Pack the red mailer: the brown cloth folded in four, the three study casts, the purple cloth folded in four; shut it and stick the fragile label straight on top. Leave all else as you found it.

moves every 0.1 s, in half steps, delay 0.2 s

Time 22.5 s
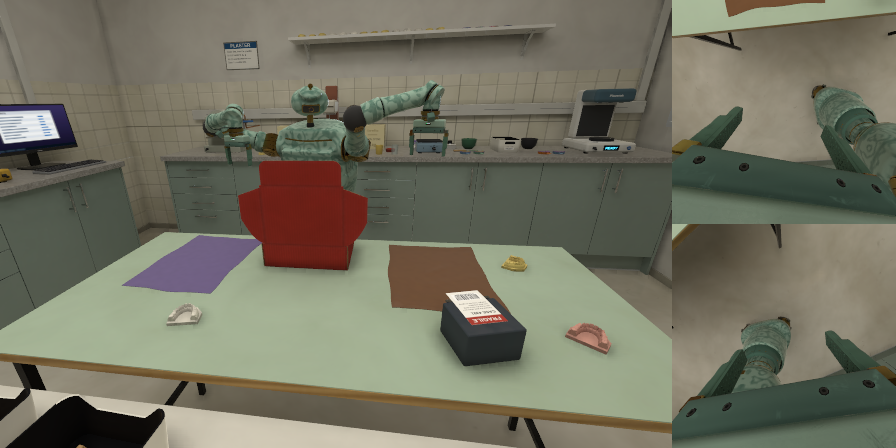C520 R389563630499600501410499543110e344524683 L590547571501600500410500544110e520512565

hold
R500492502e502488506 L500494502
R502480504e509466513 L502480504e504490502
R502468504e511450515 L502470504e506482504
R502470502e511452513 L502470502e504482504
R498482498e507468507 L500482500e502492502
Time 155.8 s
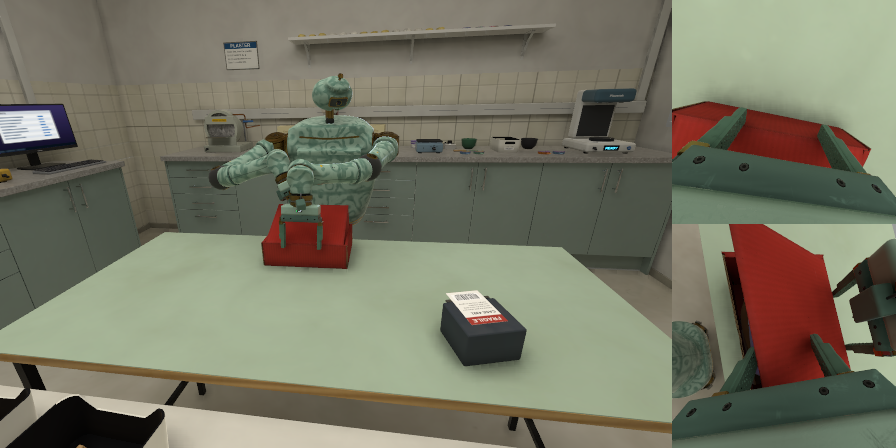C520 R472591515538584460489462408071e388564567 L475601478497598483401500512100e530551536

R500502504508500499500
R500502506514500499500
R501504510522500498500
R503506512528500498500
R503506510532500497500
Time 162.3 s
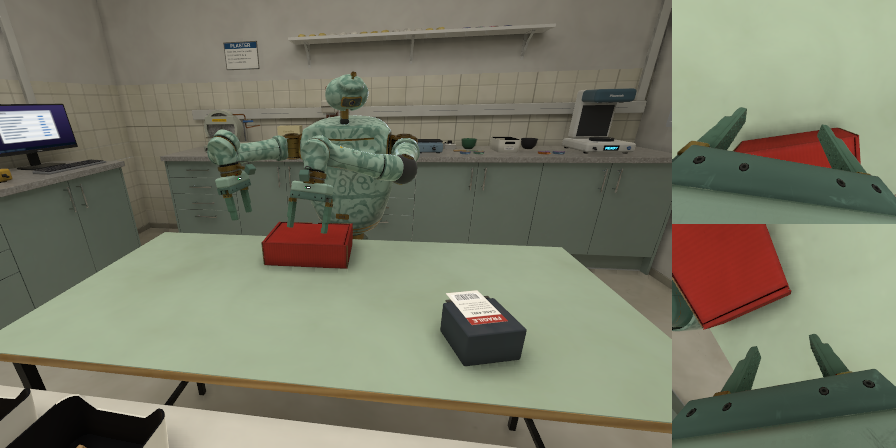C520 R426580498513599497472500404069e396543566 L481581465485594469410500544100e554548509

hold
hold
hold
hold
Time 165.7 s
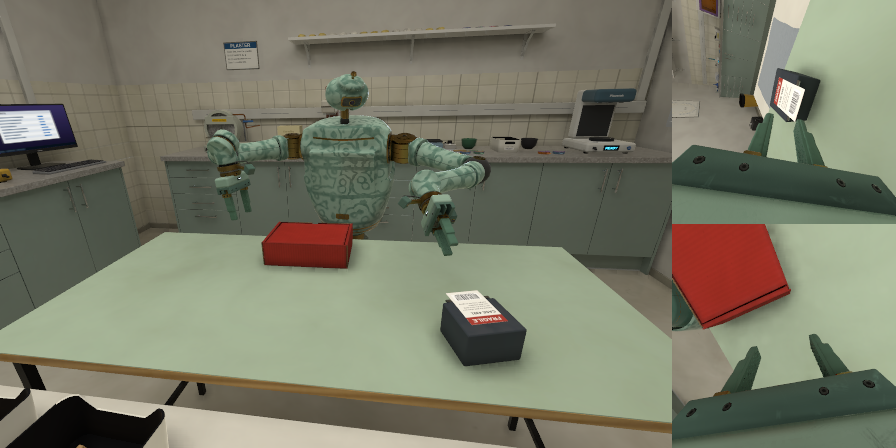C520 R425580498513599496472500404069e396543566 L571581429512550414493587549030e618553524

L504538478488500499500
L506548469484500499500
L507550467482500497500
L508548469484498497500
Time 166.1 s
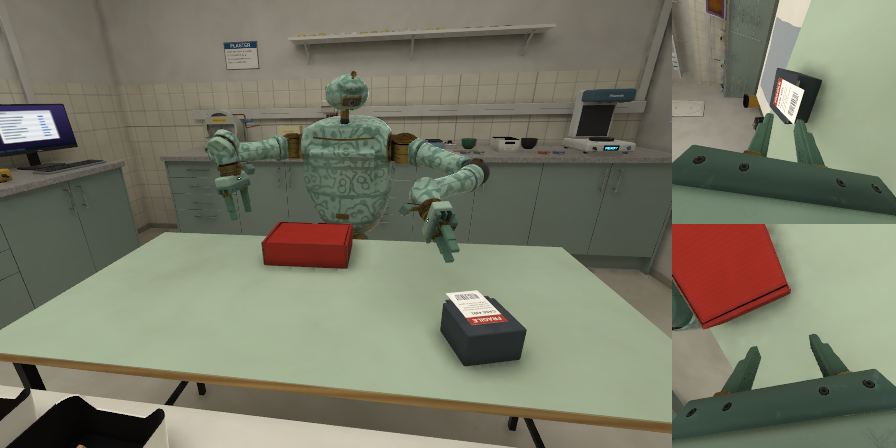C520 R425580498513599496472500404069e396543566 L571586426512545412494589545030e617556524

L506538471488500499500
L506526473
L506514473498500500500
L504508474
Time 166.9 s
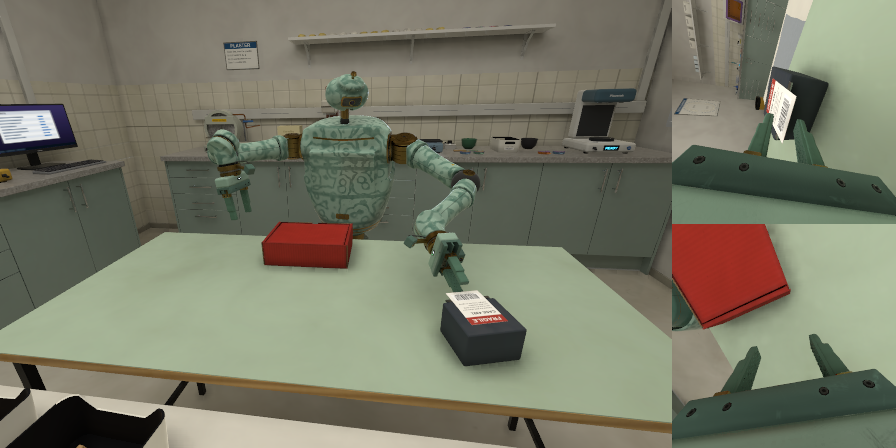C520 R425580498513599496472500404069e396543566 L574599413513535407495594534030e609564520

hold
hold
hold
hold
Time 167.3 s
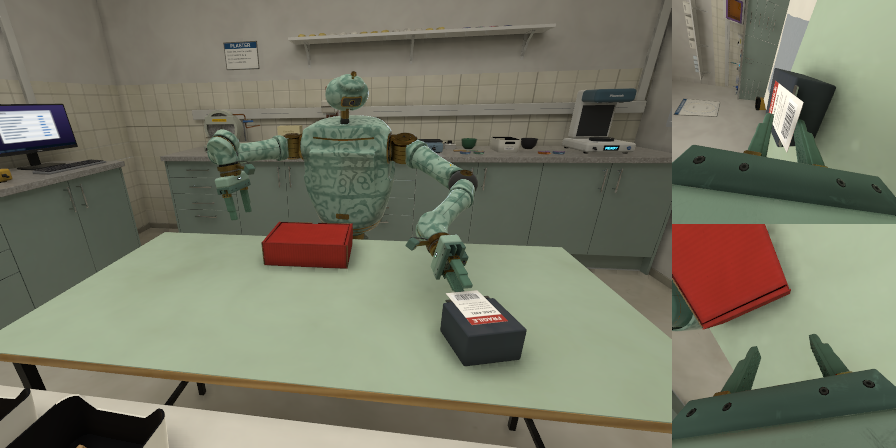C520 R425580498513599496472500404069e396543566 L574598410513534407495594534030e607563519

L500500500500500500493
hold
L500498502498500500493
L502498502498500500493
L502498502500500500493
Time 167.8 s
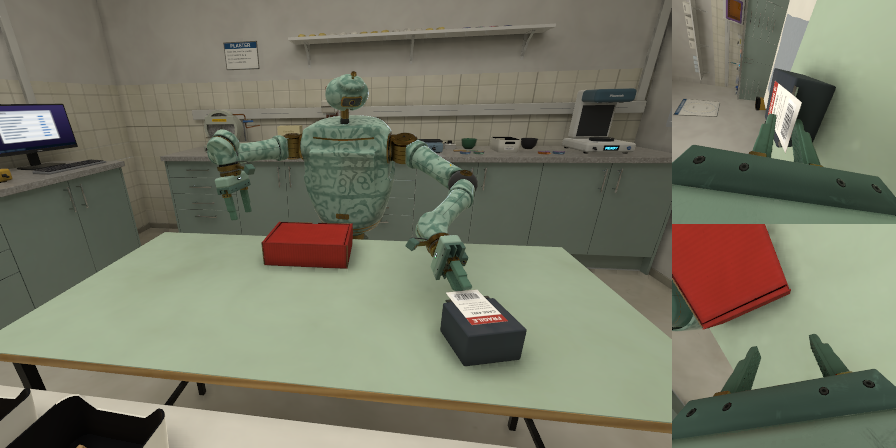C520 R425580498513599496472500404069e396543566 L574598410513534407495594534019e607564519

L500498500500500500494
L500498500500500500496
hold
L500498502500500500497
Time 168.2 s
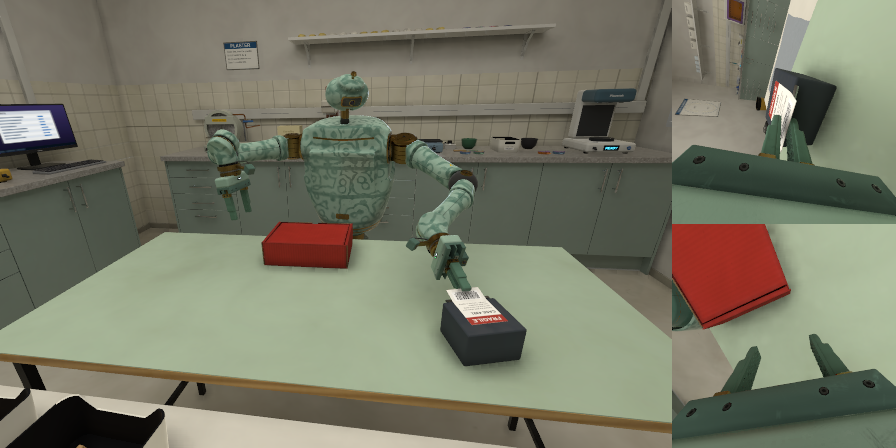C520 R425580498513599496472500404069e396543566 L574598410513534407495594534005e607564519

hold
hold
hold
hold
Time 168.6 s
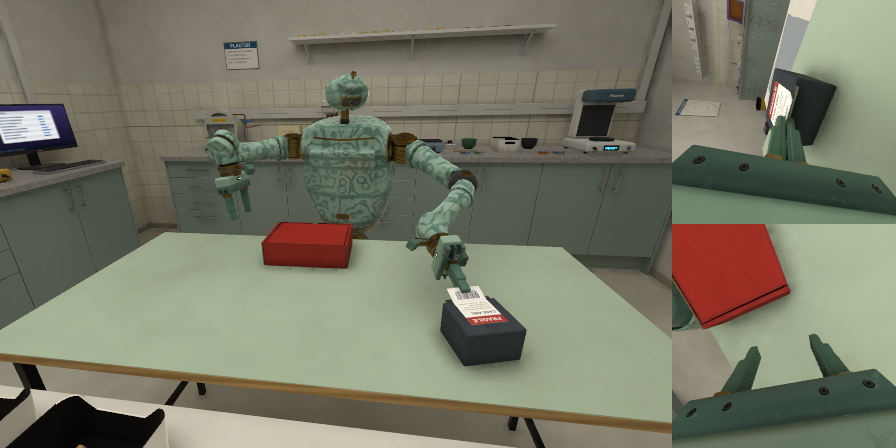C520 R425580498513599496472500404069e396543566 L574598409513534407496594534000e607564519

hold
hold
L498498504
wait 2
R500498502500500500493 L498494504
L498490506
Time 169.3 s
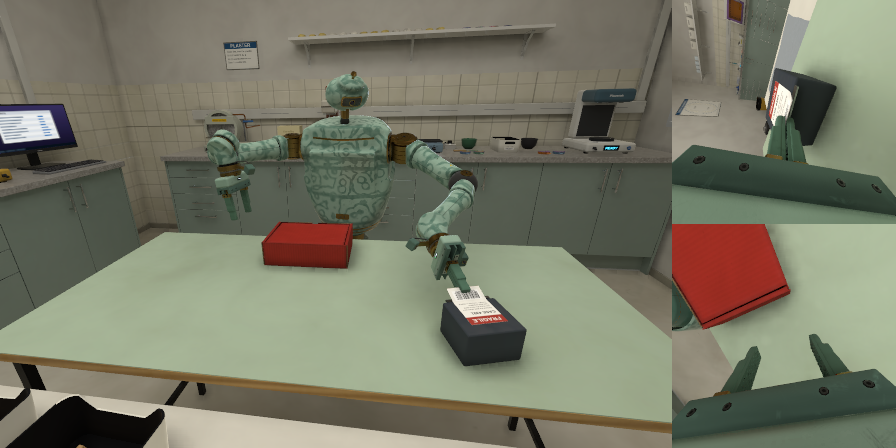C520 R425580498513599496472500404069e396543566 L574598409513534407496594534000e607564519

R500498502500500500493 L499486508e506488498
L499480510
R500498502500500500493 L499476510
L499474512502500500500
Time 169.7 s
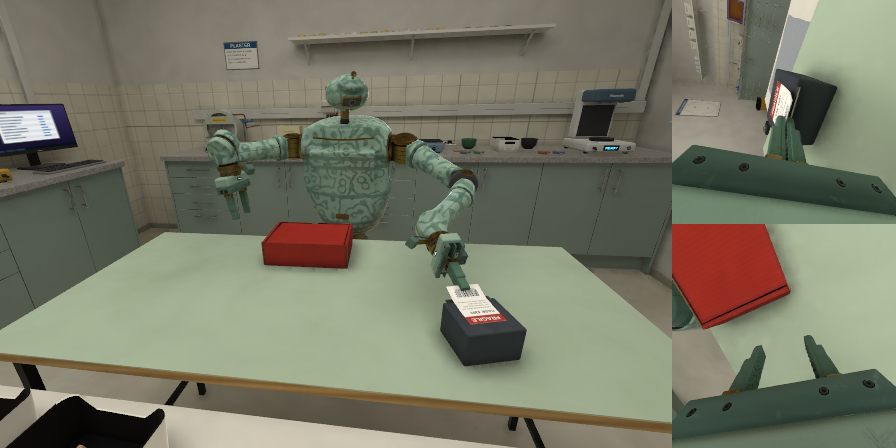C520 R425580498513599497472500404055e396543566 L574597410513534407496594534000e608563519

R500500502500500500493 L499470516504500500500
L498468522506500502500
R500498500500500500493 L496466526506500502500
R500498500 L496464528508500501500
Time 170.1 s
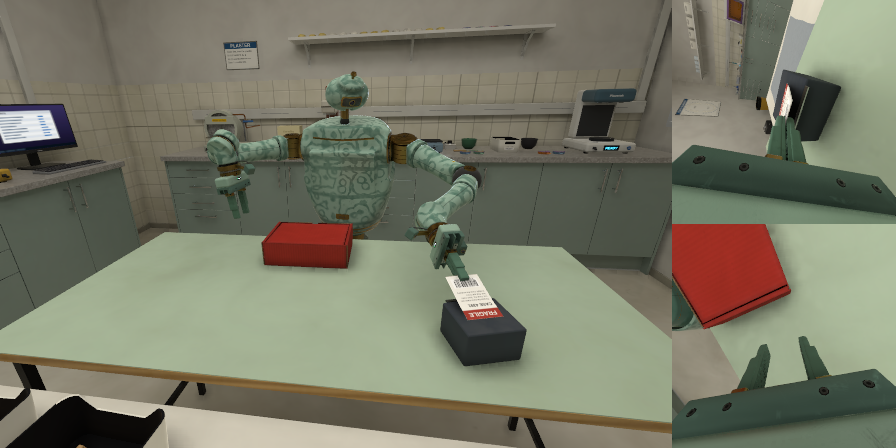C520 R425580498513599497472501404041e396543566 L574592413513535407495594535000e610560520

R500498502498500500493 L496458528510500501500
L496452528514500501500
R500498502500500500493 L489454539516502501500
L480460554516504501500
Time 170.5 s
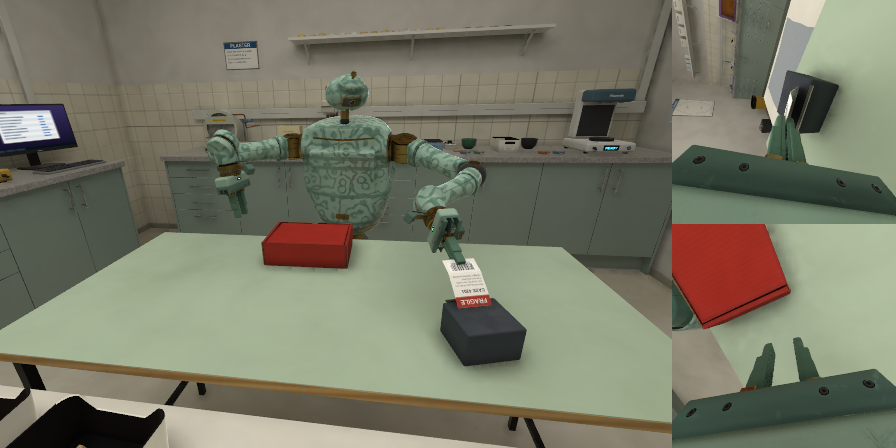C520 R425580498513599496472500404027e396543566 L573584418513541410494591541000e614556522

R502500500500500500493 L470472573512508501500
L461484587510510501500
R500498502 L456490598508512501500e524486518
L454492600508512499500e521486516
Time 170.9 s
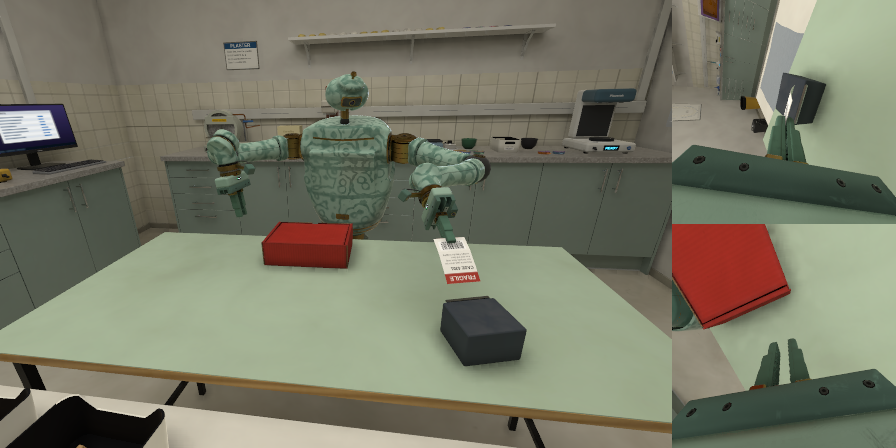C520 R425580498513599496472500404013e396543566 L569576430510551414495586550000e618551524

L454494602508512499500e515490513
L454494602506512500500e511492509
L454494602506512502500
L454494600508512501500
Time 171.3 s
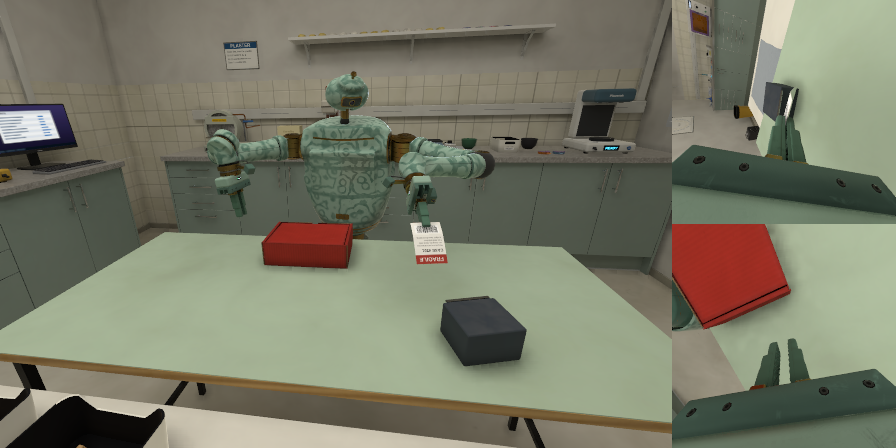C520 R425580498513599496472500404013e396542567 L559574451502555417500583555000e623549527

L452494598508512499500
L447496595506512500500
L435498584504510500500
L421502569
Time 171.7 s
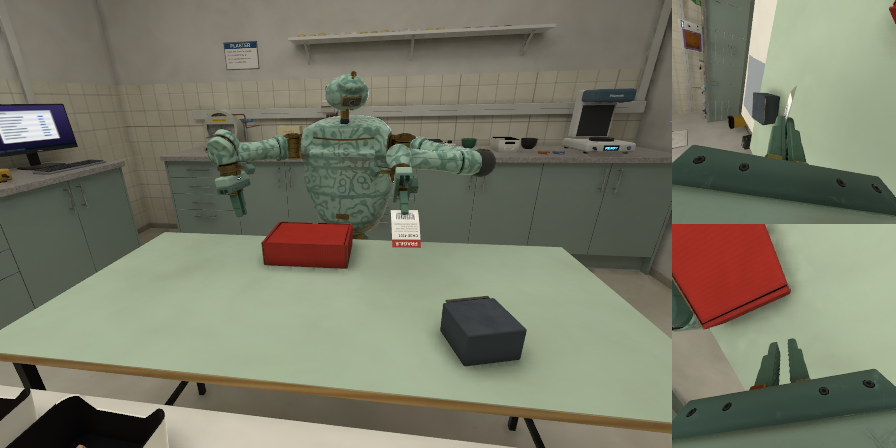C520 R425580498513599496472500404013e396543566 L549573472495559420505581559000e623547527

L408506552502502502500
L399506542500502502500e382484435
L397506538498500500500e375476442
L397506538498500500500
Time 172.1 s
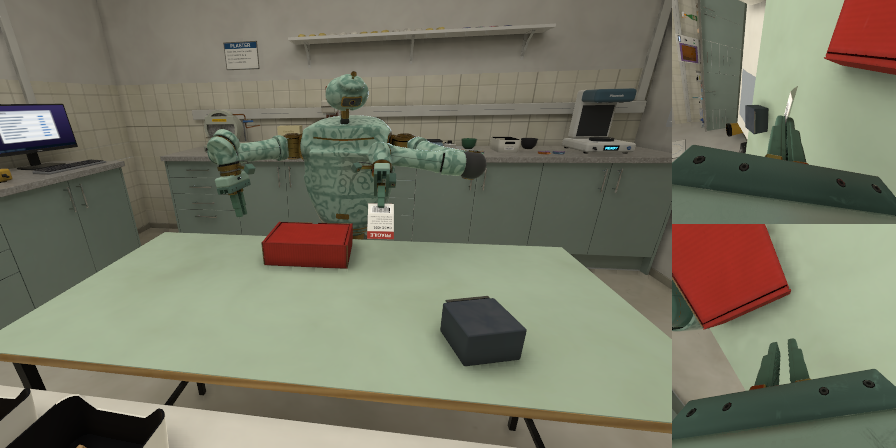C520 R425580498513599496472500404013e396543566 L536573486491561421508580560000e608547517

L397506538
L397506538498500502500e370454484
L397506538e371448498
L399506538498500500500e374462510
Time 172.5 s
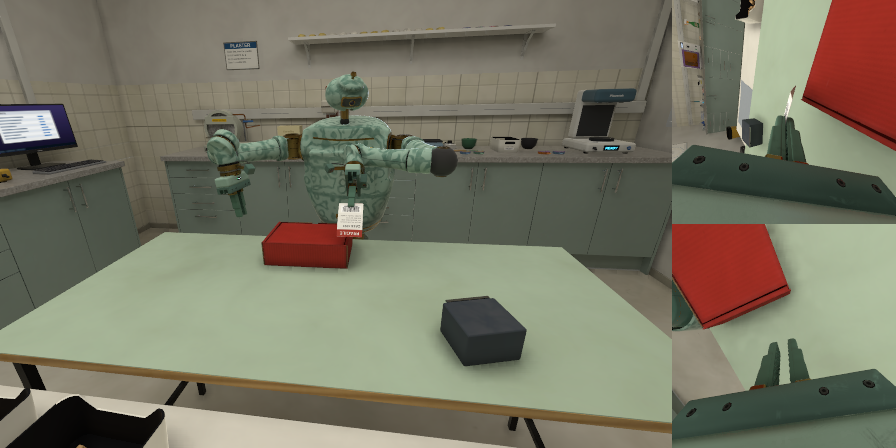C520 R425580498513599496472500404013e396543566 L511575494491560420508580559000e581541507

L403506538e387480517
L411506535e405494520
L432504526500502502500e431504518
L457502518e461506511
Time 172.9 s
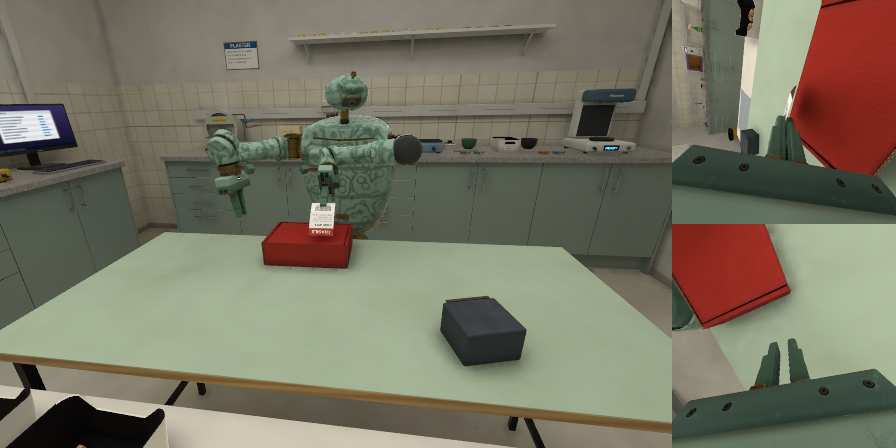C520 R425580498513599496472500404013e396543566 L491576501491558419507582557000e554533508

L481500510e482506505
hold
hold
hold
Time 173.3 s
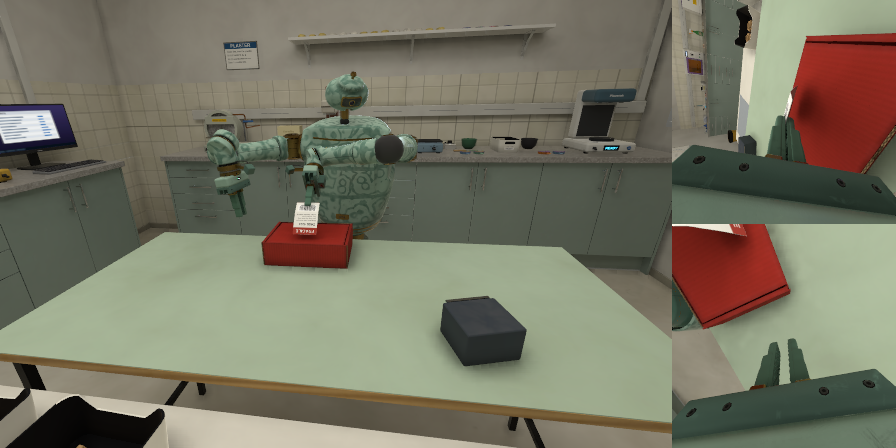C520 R425580498513599496472500404013e396543566 L478577505491558419507582557000e543533511

hold
hold
L500500500498500500500
L502500498
hold
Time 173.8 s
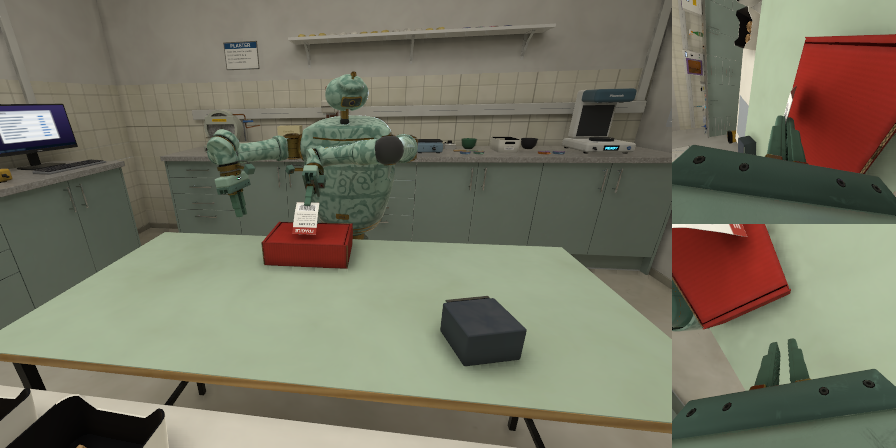C520 R425580498513599496472500404013e396543566 L478577505490558419507582557000e543533511

hold
L500498502
hold
L500504502
L500512504
L501522508
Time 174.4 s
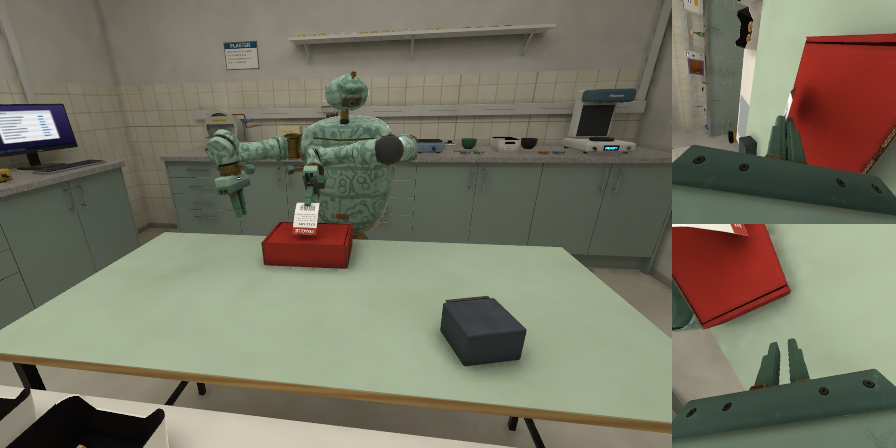C520 R425580498513599496472500404013e396543566 L478577505490557418507582557000e543533511

L501528512
L503528514
L503524516
L503522518
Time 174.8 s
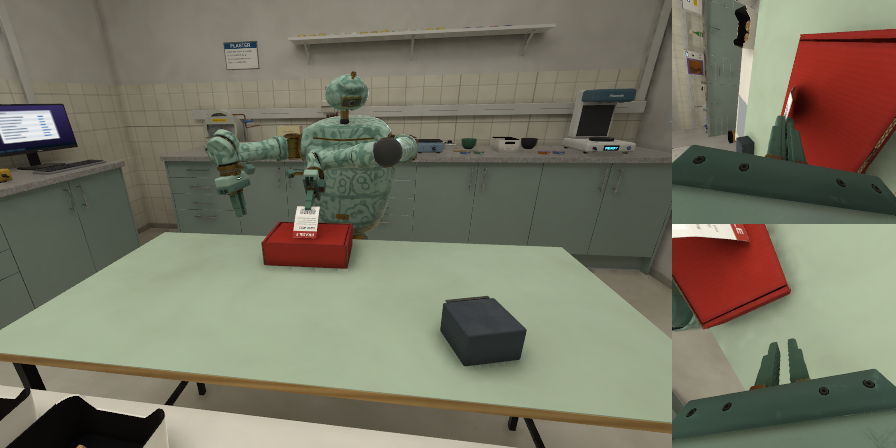C520 R425580498513599496472500404013e396543566 L478581506490557418507582556000e542535511

L501520518
L501522516e485496507
L503522514e487492507
L503522510e487498507
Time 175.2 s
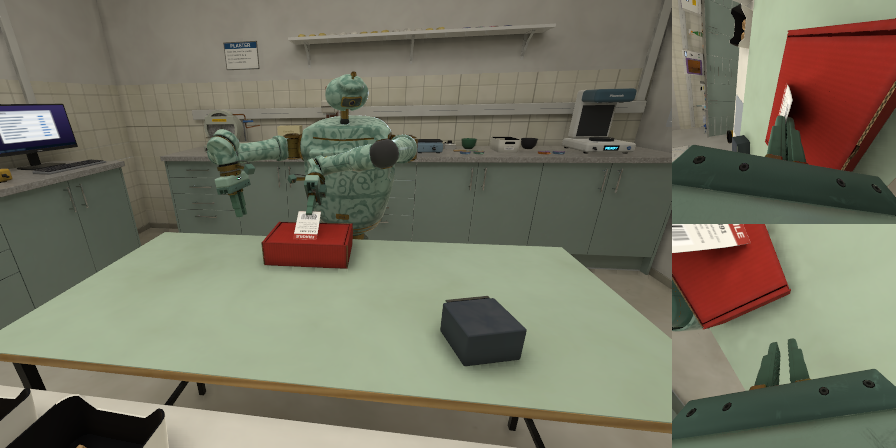C520 R425580498513599496472500404013e396543566 L479586510490557418507582556000e539536512

L501524510
L501522508
L500516506
L502510506
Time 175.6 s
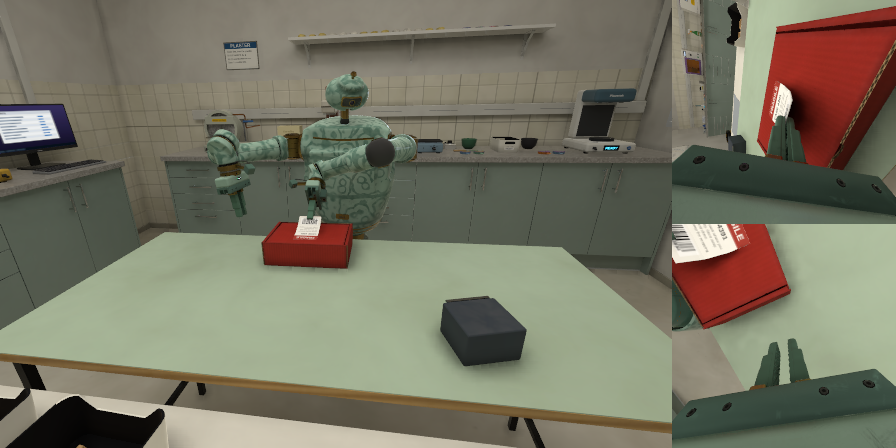C520 R425580498513599496472500404013e396543566 L479591512490557418507582556000e536536513

hold
L500500502
hold
hold
